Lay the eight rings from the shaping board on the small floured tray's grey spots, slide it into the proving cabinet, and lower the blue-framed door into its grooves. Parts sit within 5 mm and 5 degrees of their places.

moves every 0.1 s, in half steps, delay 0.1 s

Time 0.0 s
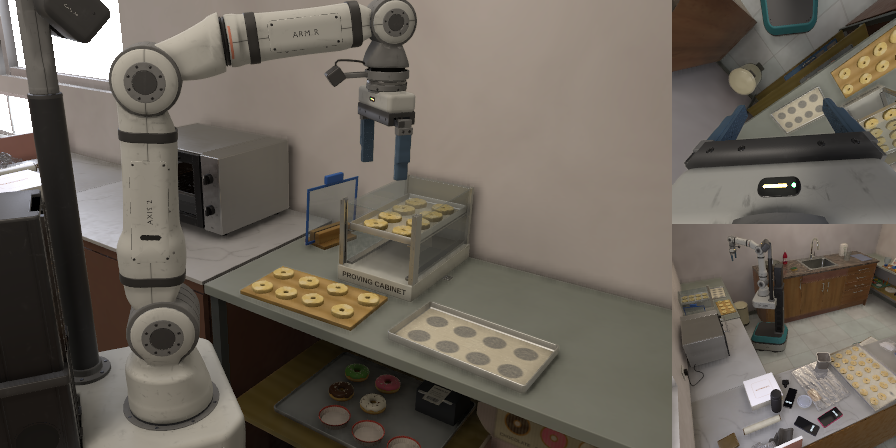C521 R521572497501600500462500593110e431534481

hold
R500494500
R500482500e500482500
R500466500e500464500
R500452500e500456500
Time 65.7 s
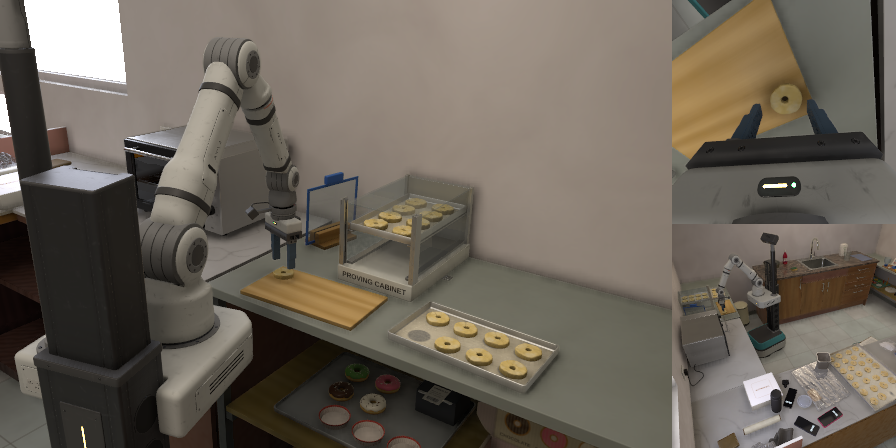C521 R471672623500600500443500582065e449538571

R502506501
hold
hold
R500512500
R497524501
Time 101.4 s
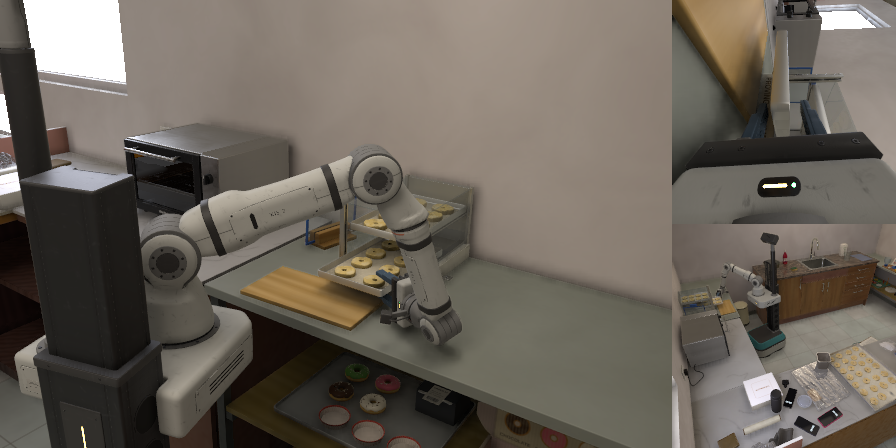C521 R530668584453502588492400498047e519583528

R439496439504510481500
R440492467504510477500
R444486504504510470500
R445482531501510466500
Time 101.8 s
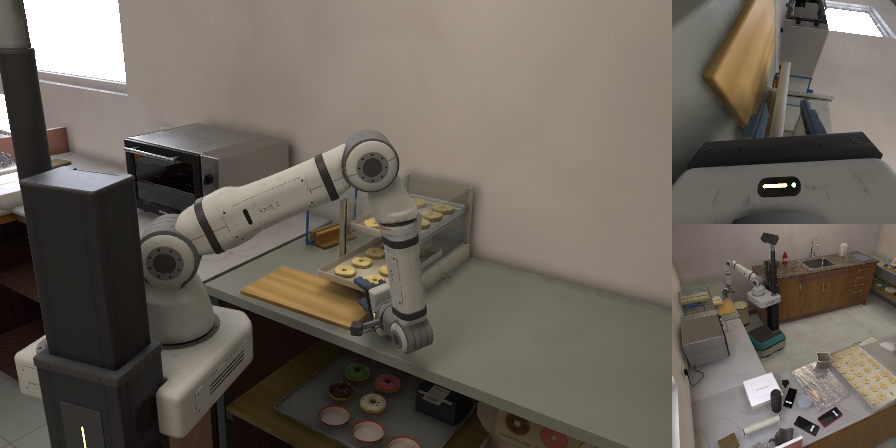C521 R515666575462507592473404496047e515572520

R446480538501512466500
R447480536501514466500
R447480536501514466500
R455482534502514469500
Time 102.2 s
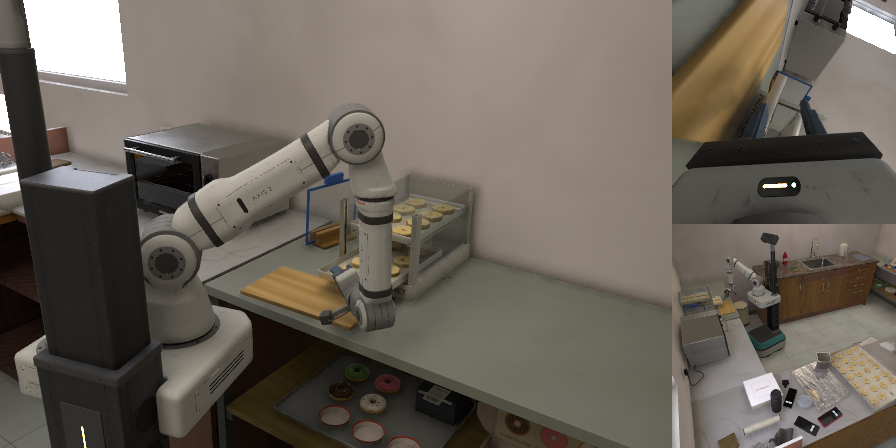C521 R505662582473514595452412499047e510563524

R466484531501512475500
R482490527500508484500
R499494522
R511498518501500498500
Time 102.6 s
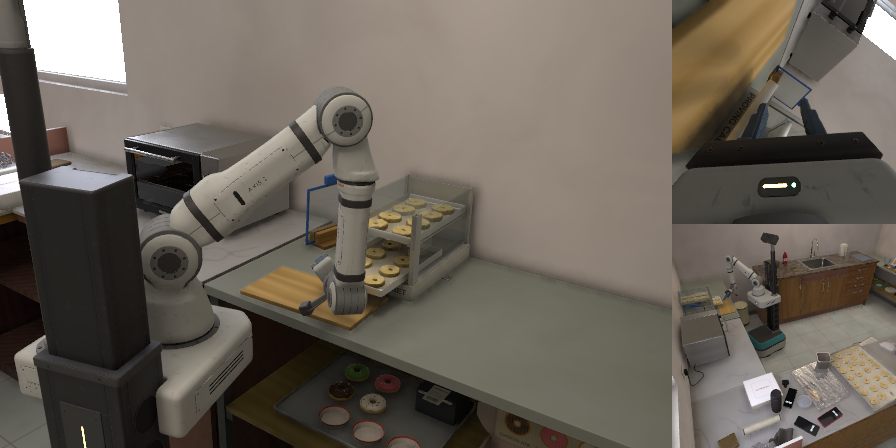C521 R499659589483517597438421503047e504557530

R513500514
R514500520
R519500527
R525500536
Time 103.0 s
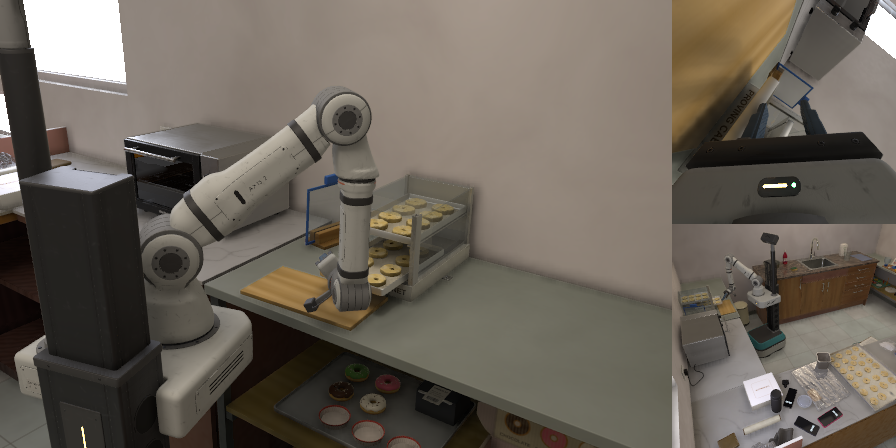C521 R502659593482517597438421502047e504557533

R531500541
R534500545
R534500545
R534500545
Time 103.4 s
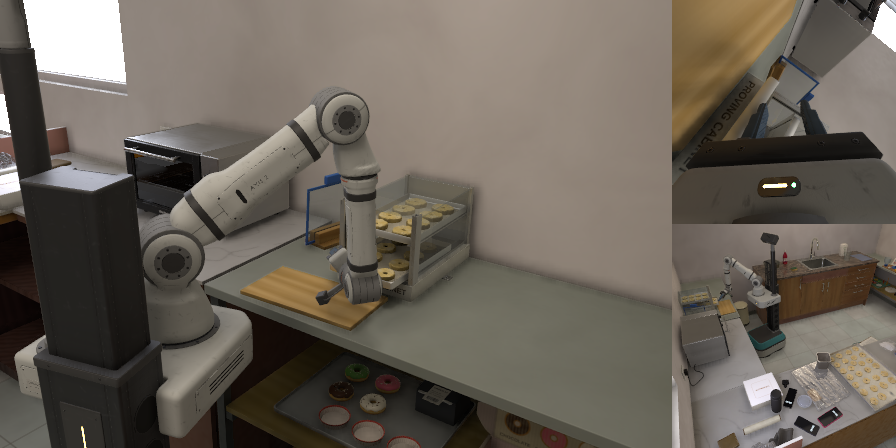C521 R510659603482517597438421502047e503558541

R534500545
R534500545
R534500545
R528500539
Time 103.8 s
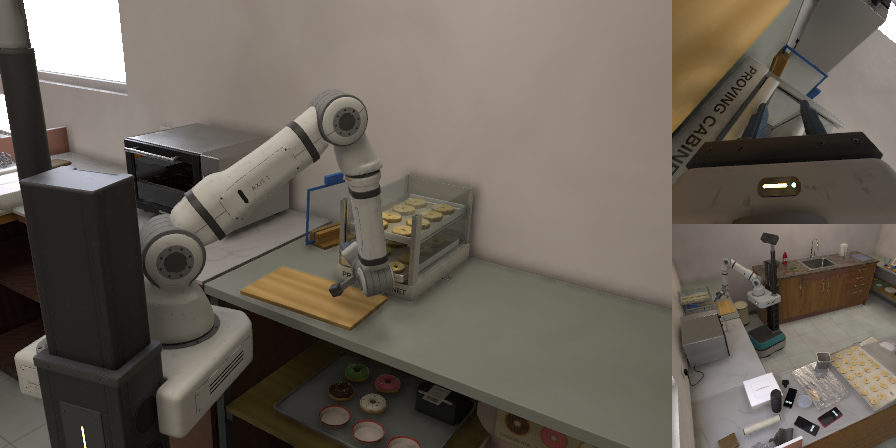C521 R517659613482517597438421502047e502560546

R521500528
R513500517
R509500512
R505500507
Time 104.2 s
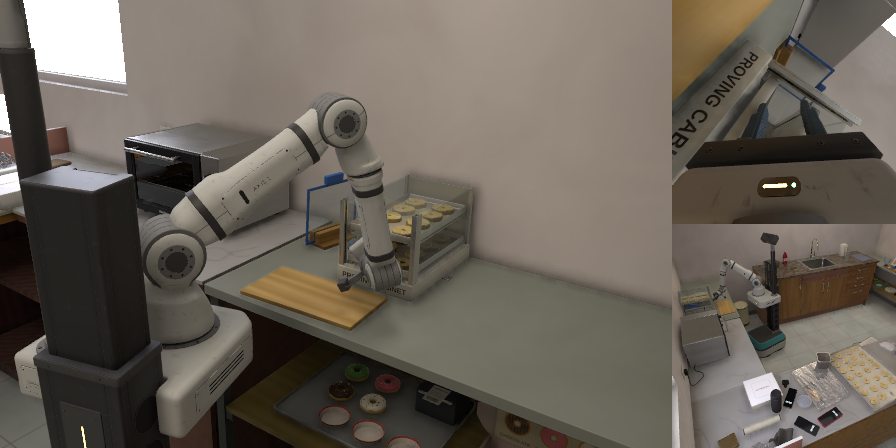C521 R521659618482517597438421502047e502562548

R502500504
hold
hold
R497500494497500498500
R490496485490502497500
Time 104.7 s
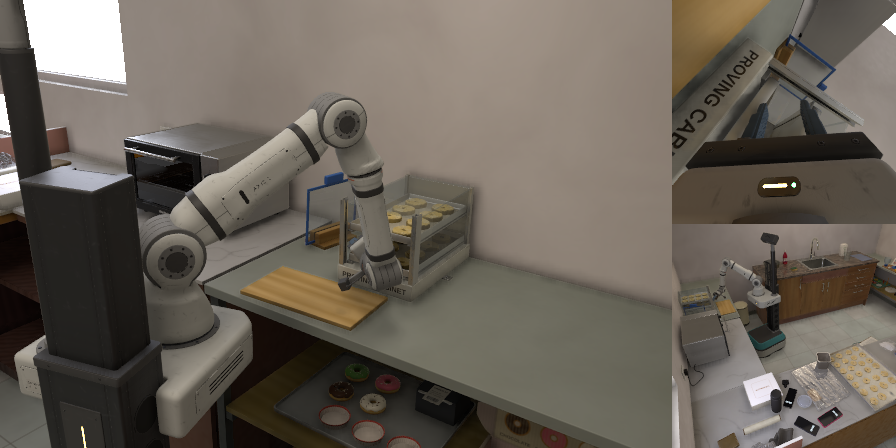C521 R521659618482517597438421503046e502561548

R484488472481504493500
R480476463473504491497
R483462462468504491500
R488452465468504488500
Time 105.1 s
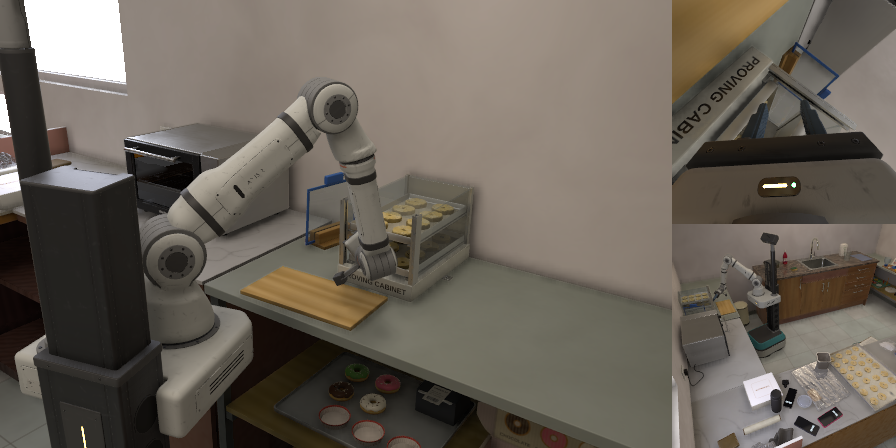C521 R517656611486533593435426517047e492547543

R493448468467504485500
R496446472467506485500
R500444477468506484500
R502444480470504485500
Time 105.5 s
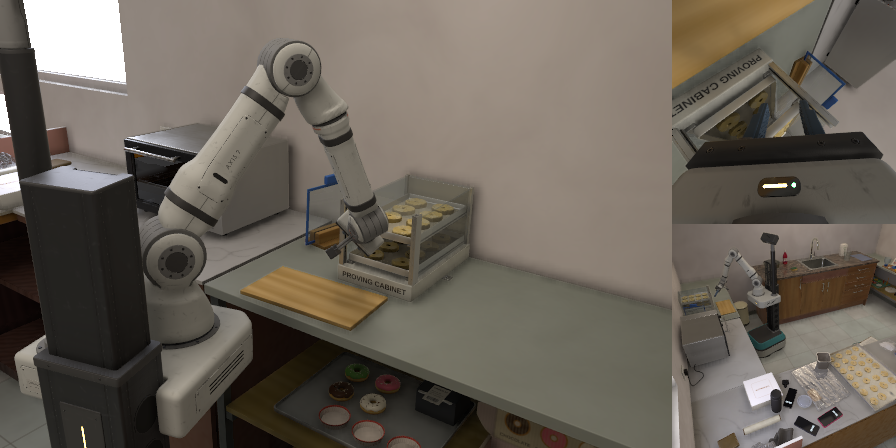C521 R516644605495556583429440537044e472530536

R506444485470502485500
R511444490469502482497
R516444493471504478500
R517444494473504479500
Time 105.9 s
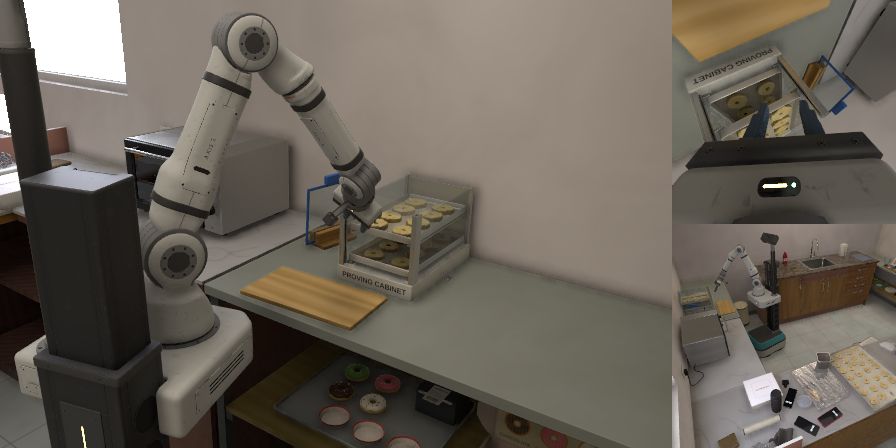C521 R518632602506573568423460550044e455522530

R520442498474504478500
R521442500474504478500
R520442502475502476500
R522446501476502477500
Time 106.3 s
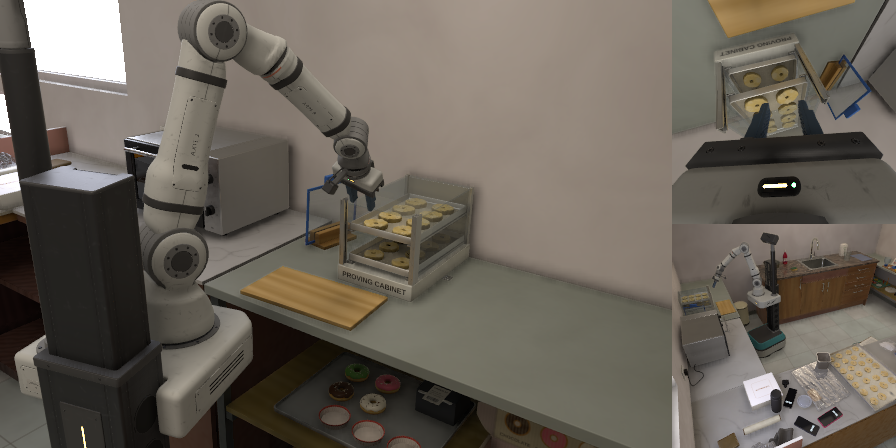C521 R522619601521583552420484558041e445519527

R518458501482502483500
R511474502490502489500
R504488500496502495500
hold
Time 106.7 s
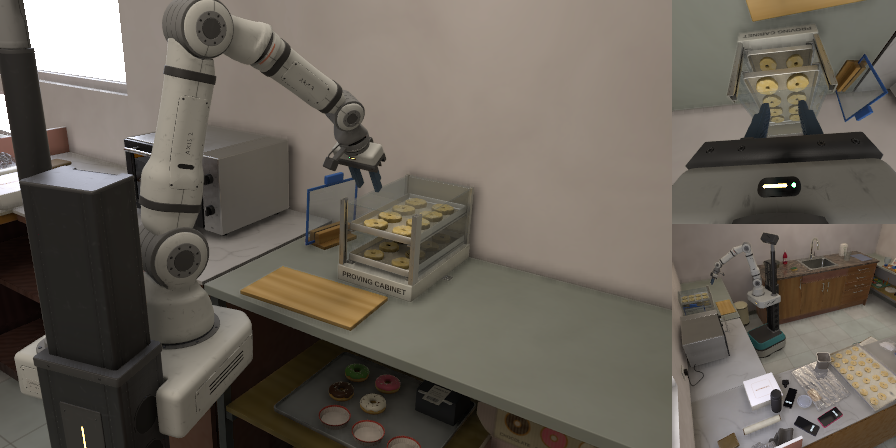C521 R525611602530585543420499560041e442518526

hold
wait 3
R500502500
hold
R500502500
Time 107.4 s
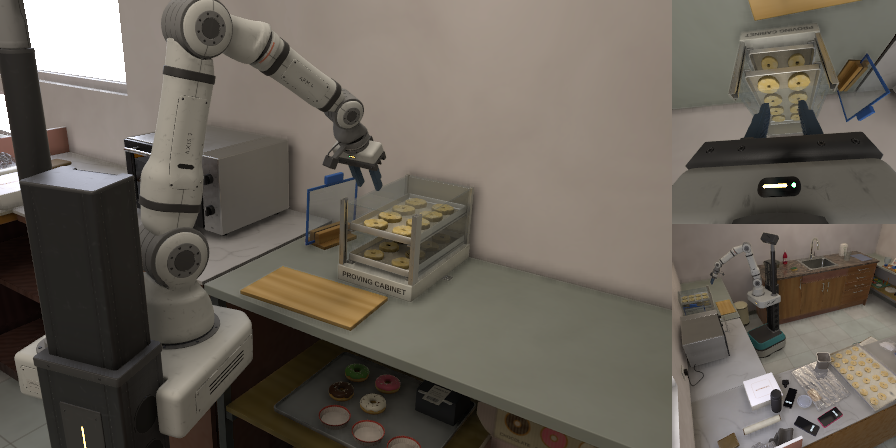C521 R525611602531585542420499560041e442518526

hold
hold
R498500511
R494502526
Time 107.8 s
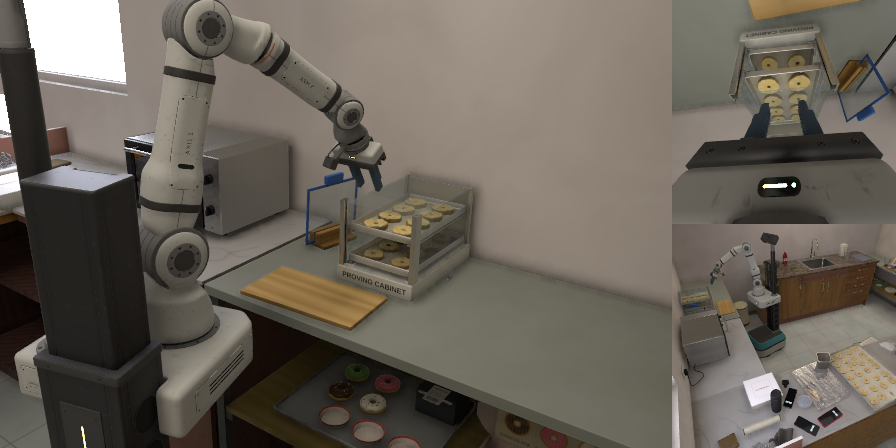C521 R525612602531585542420499560041e442518527

R490506550497502501500
R485510570496504502500
R481512588496506502500
R479512599496506502500
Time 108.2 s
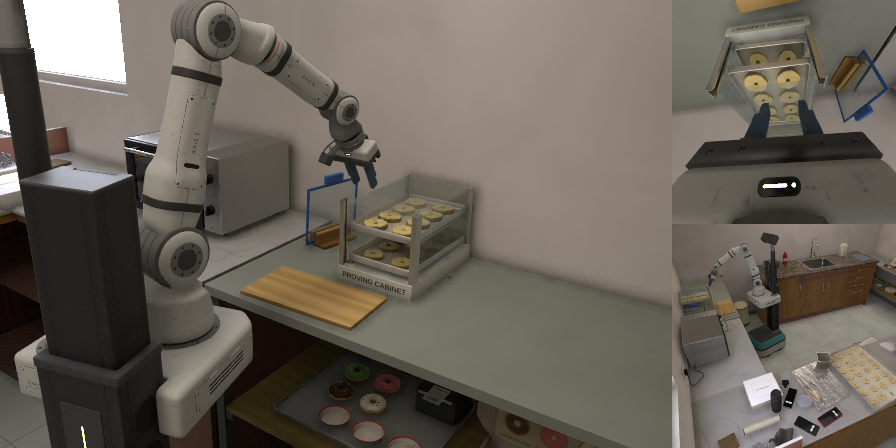C521 R522613614531586540421500562041e444520532

R477512603498506503500
R476514601498506503500
R476512601498504503500
R477512603497504505500
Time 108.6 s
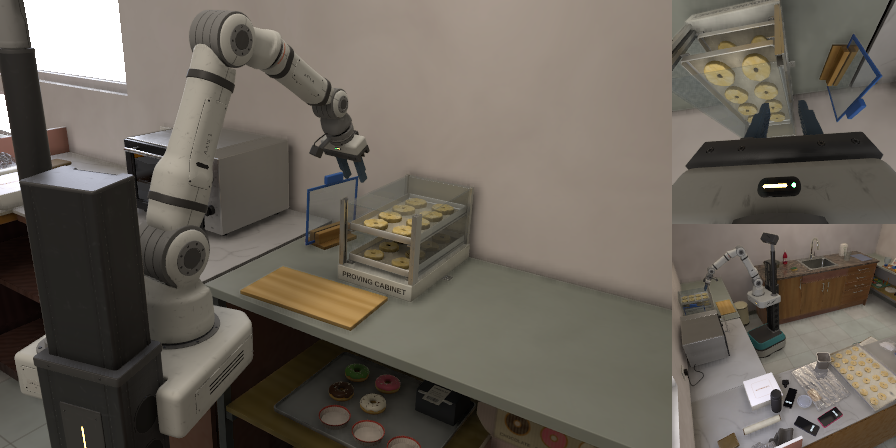C521 R517616636531588536424500565041e449524545

R478514601497506505500
R477514603498506503500
R476512601498504503500
R476512601498504503500
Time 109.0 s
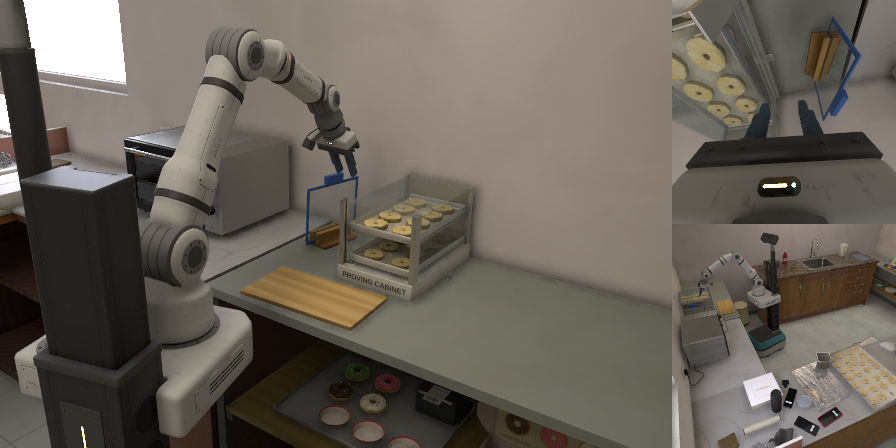C521 R513619659529590533427499568041e453533562

R477514603498506503500
R478514601498506503500
R479512592498504503500
R481510579499504502500
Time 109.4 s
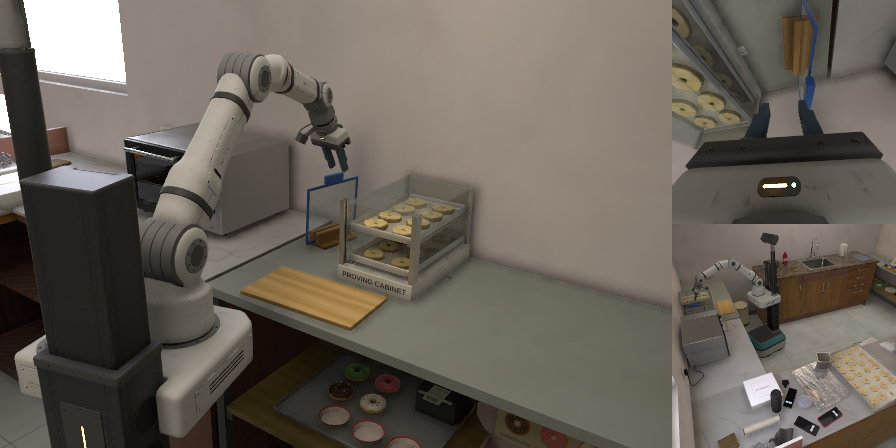C521 R507622683527592529430498572041e455550583

R487506557
R493502535502502501500
R498498515
hold
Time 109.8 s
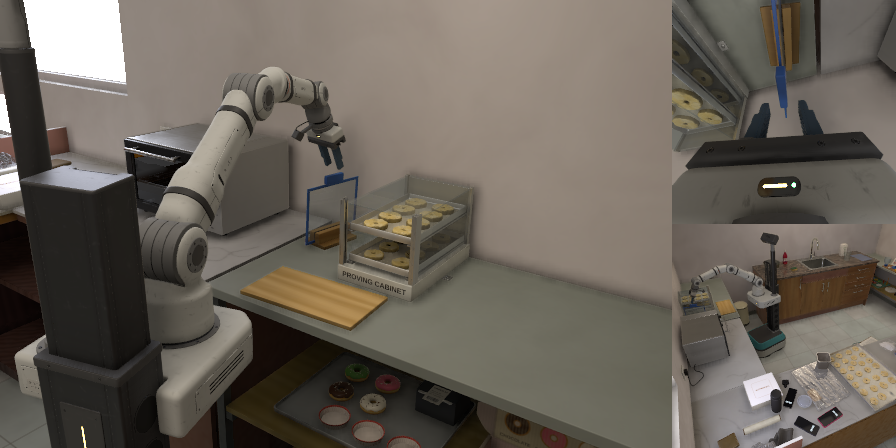C521 R505623692527592528432498573041e455558589

R500500500500500500500
hold
hold
R499510497500500500496
R500524496500500500492
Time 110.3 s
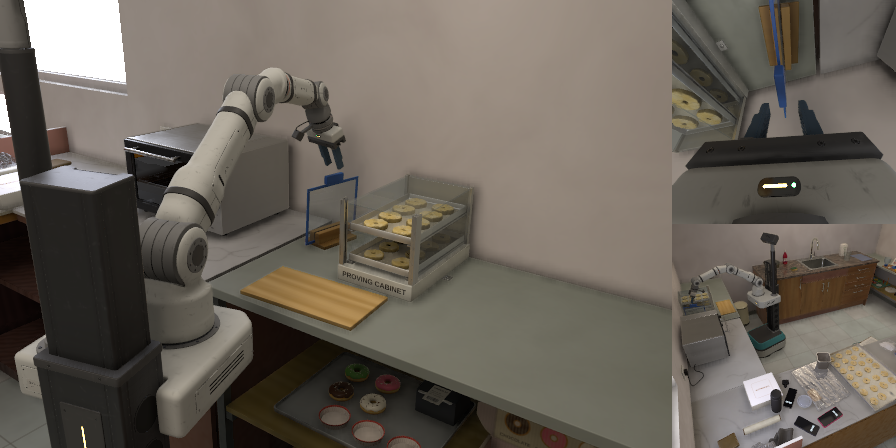C521 R505623692527592528432498573041e455558590

R502542497
R501550498500500500497
R498546499
R497532501
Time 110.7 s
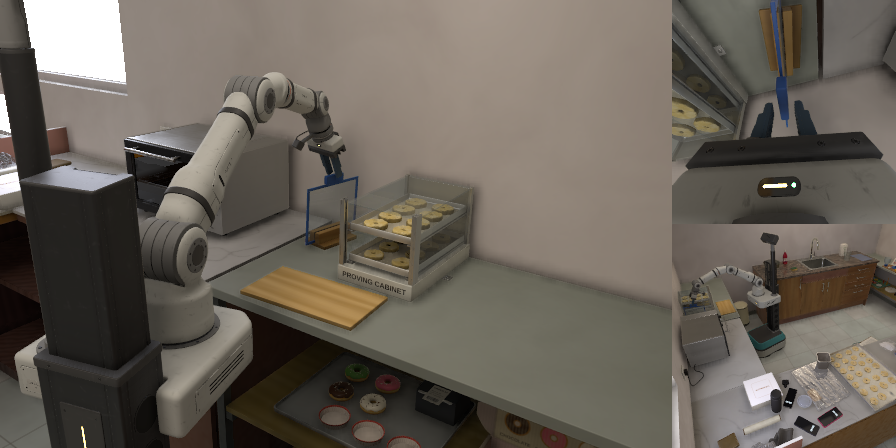C521 R506631691527592528432498573030e456559590

R500516500
R500504500
hold
R498498499500500500470
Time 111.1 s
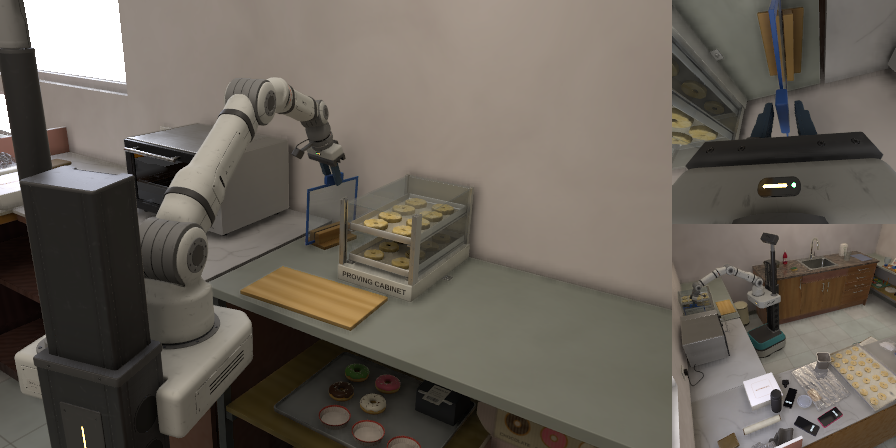C521 R506636692527592528432498573030e456561591

hold
hold
hold
hold
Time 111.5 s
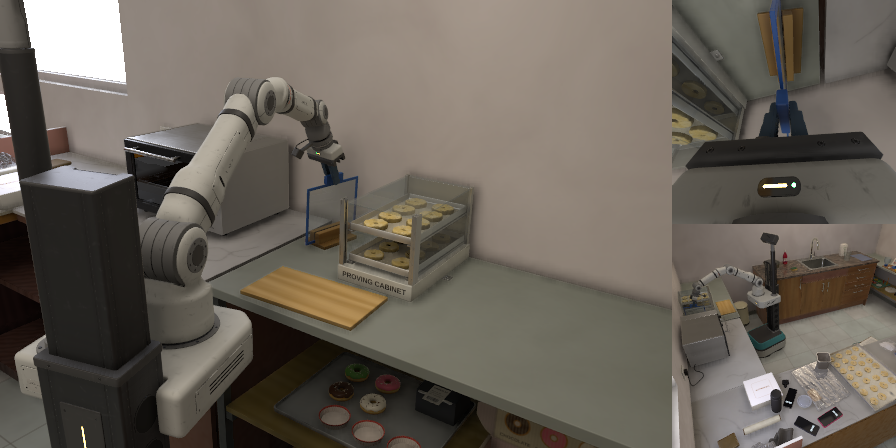C521 R505636692527592528432498573014e456560591

hold
R501498498
R501486498
R503468499
R501442498
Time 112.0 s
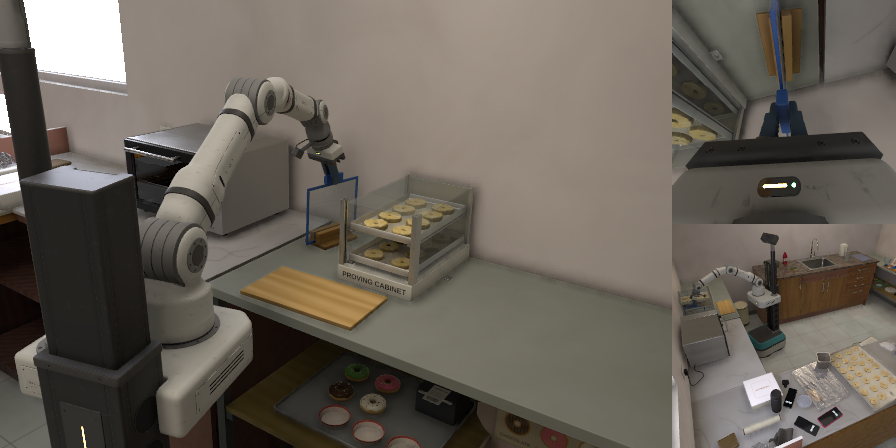C521 R505635692527592528432498573014e456560591

R500422496500496500500
R503404490501484498500
R507394483501470498500
R508388479503464499500
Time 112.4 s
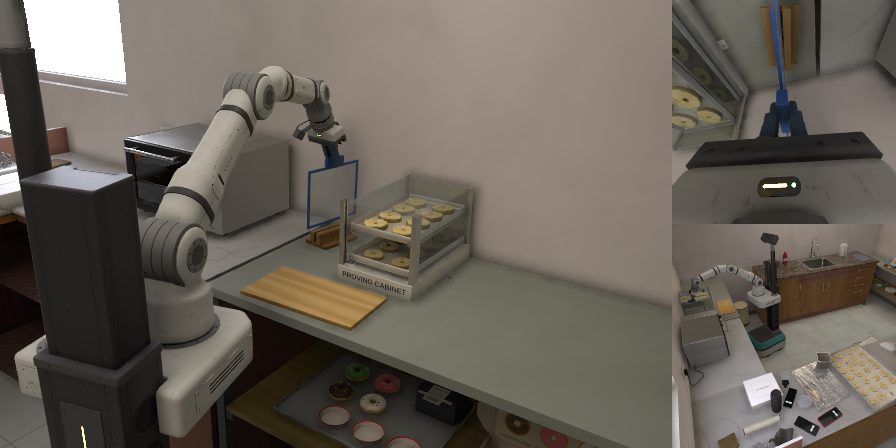C521 R506617690525592530426498567014e456554586

R509388477503462499500
R508390479501462498500
R508396475501462498500
R509408468503462499500
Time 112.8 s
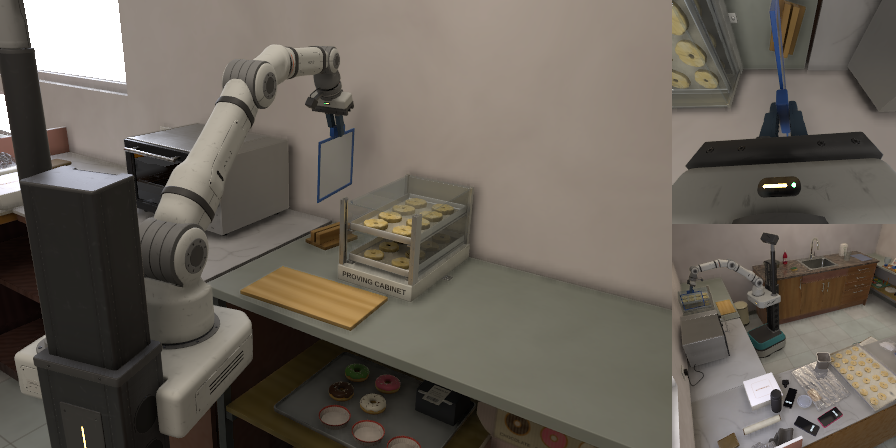C521 R508596686517592536411498547014e457549581

R513420461503462499500
R517432455503462499500
R520444447503462499500
R522456439503460499500
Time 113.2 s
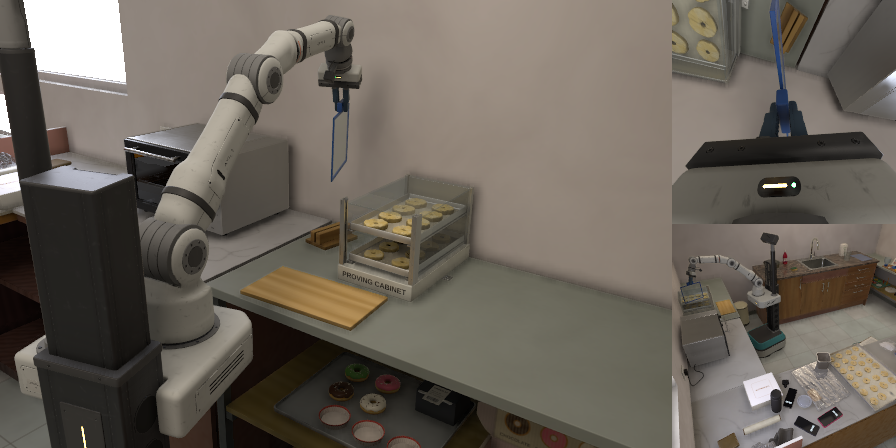C521 R511577676505591542401498516014e462544573

R522464434503460499500
R525474429503462499500
R525482425500462500500
R529488419500462500500
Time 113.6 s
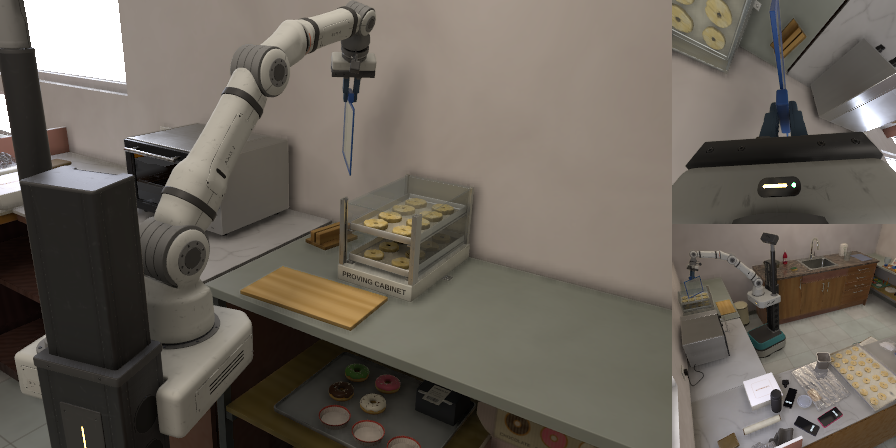C521 R515570664495590543401499490014e464540566

R530496418503462499500
R530500413503462499500
R530504409502460501500
R533508408502460501500
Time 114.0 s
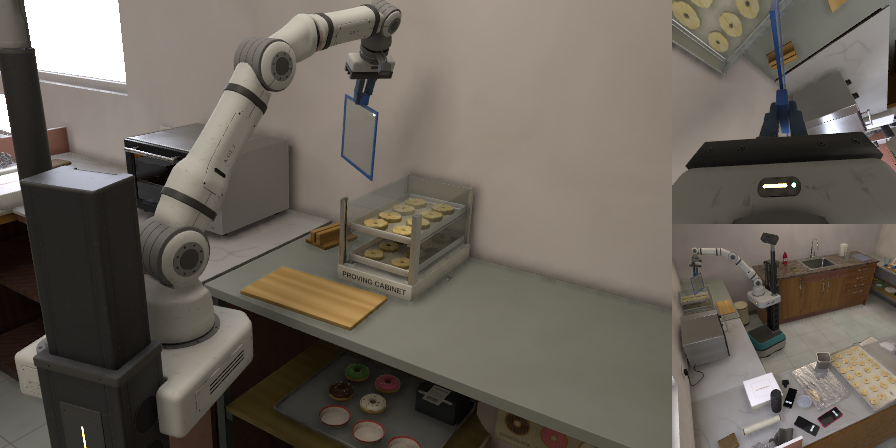C521 R521569646483589541408500462014e468537557

R535510409502462501500
R534508406502462501500
R533508408502462501500
R533512412500462500500
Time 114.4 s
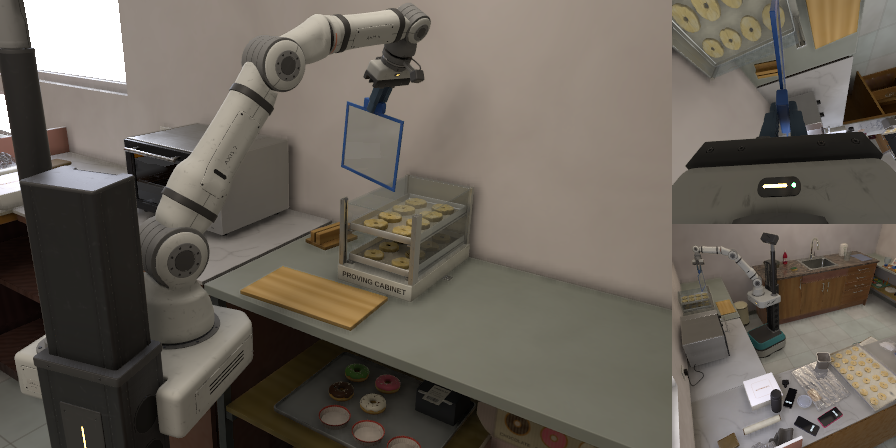C521 R528571626470589535423500436014e473536550

R529514419500466500500
R518520446500478500500
R508522475500490500500
R501514494500496500500
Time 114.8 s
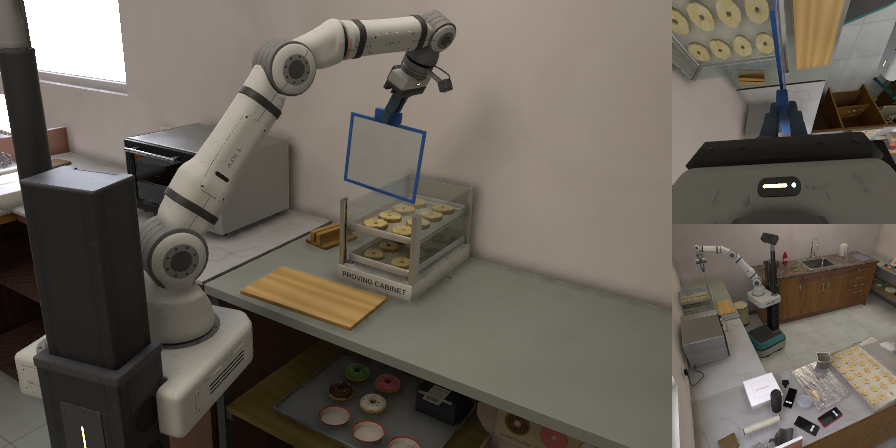C521 R534575609462588528440500420014e477537545

R500506500
hold
hold
hold
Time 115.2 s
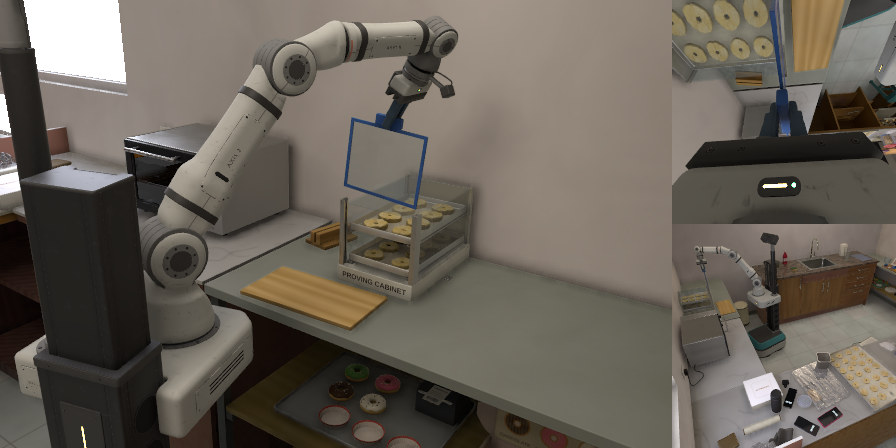C521 R534577608462588527441500419014e477537545

hold
R498504499
R496512500
R498518499
R501520498
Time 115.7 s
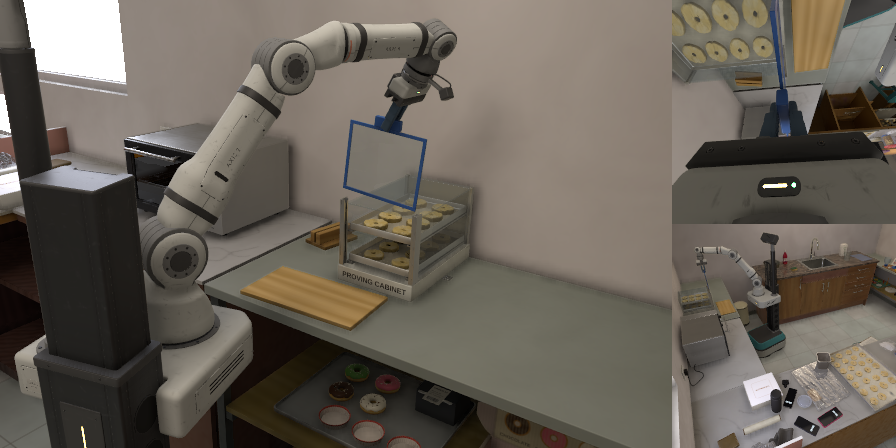C521 R534579608462588527441500419014e477536545

R505518496
R506512494
R506508494
R505506496
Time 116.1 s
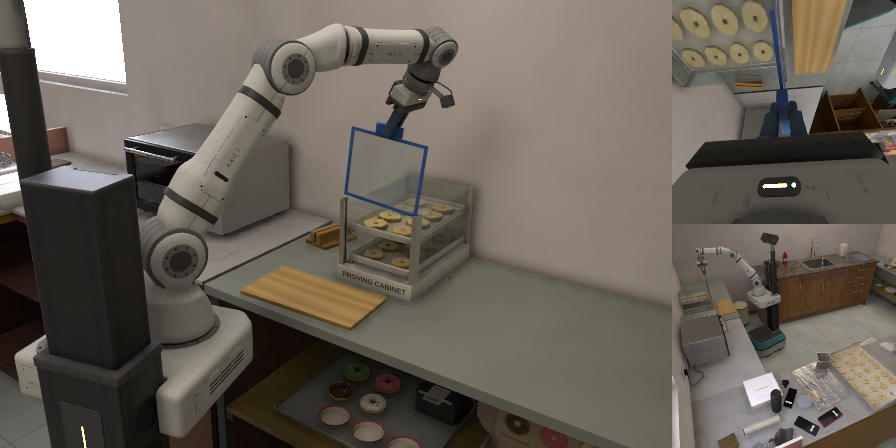C521 R535582608462588527441500419014e477536545

R504504498
hold
hold
hold
R501506498
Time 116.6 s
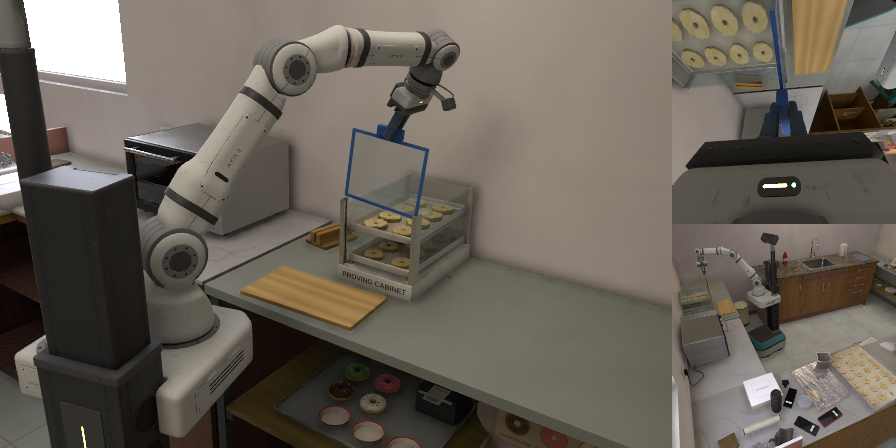C521 R535583607461588528441500419014e478537544

R498516499
R497528501498500496500
R493534505495500493500
R490540506493500492500
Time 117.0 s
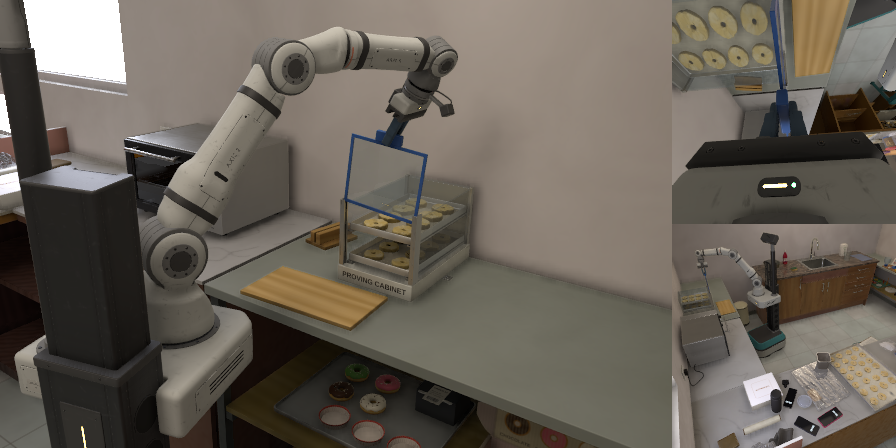C521 R535588608462588527441500419014e477536544

R489544507493500492500
R490548506495500493500
R490552506495500493500
R494560503
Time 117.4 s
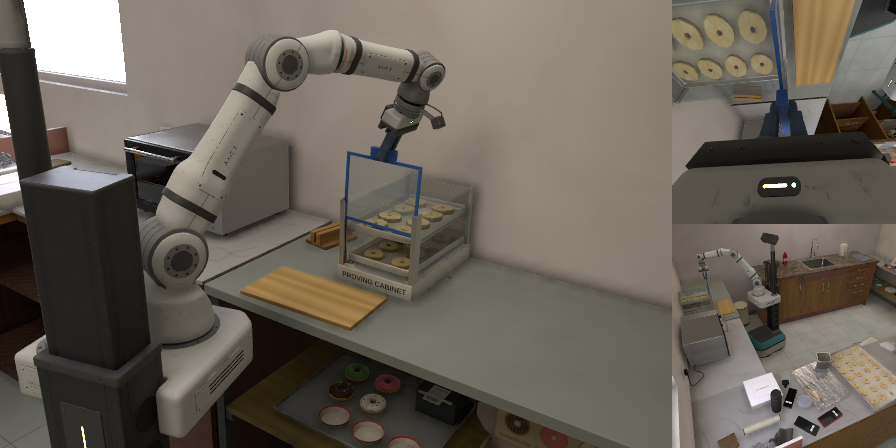C521 R532599610468592523441500419014e473534546

R499568502
R500574500
R498572499
R498568499
